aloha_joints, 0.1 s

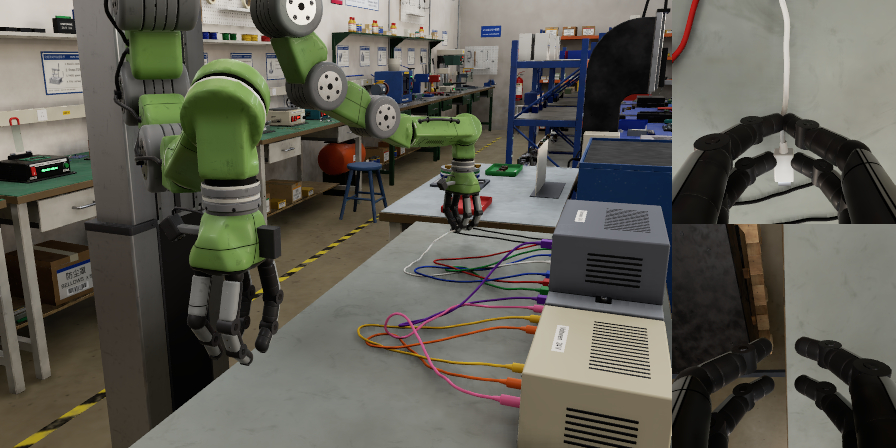R joints 41 -27 76 64 60 -148 -71, 360 -439 192, 0 -1 -100, -1 100 -1, 18, tips 19 -17 146, 18 17 147, -18 17 147, -18 -17 147. L joints 60 24 29 33 33 -104 -56, 343 655 53, 0 0 -100, -88 48 0, 0, tips 18 4 147, 18 -7 146, -18 -13 146, -18 14 145. Torso joints 804. Base. Camera 719 -964 487, -40 88 -25, 91 41 -2
[1.051, 0.420, 0.498, 0.583, 0.569, -1.811, -0.978, 0.00, 0.018, 0.004, 0.147, 0.018, -0.007, 0.146, -0.018, -0.013, 0.146, -0.018, 0.014, 0.145, 0.714, -0.478, 1.328, 1.124, 1.048, -2.586, -1.241, 0.14, 0.019, -0.017, 0.146, 0.018, 0.017, 0.147, -0.018, 0.017, 0.147, -0.018, -0.017, 0.147, 0.804, 0.000, 0.000, 0.000]

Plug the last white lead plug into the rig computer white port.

[1.051, 0.405, 0.541, 0.589, 0.596, -1.864, -0.954, 0.00, 0.018, -0.028, 0.124, 0.018, 0.036, 0.112, -0.018, 0.028, 0.117, -0.018, -0.027, 0.118, 0.713, -0.478, 1.327, 1.124, 1.047, -2.586, -1.241, 0.14, 0.019, -0.017, 0.146, 0.018, 0.018, 0.147, -0.018, 0.017, 0.147, -0.018, -0.017, 0.147, 0.804, 0.000, 0.000, 0.000]
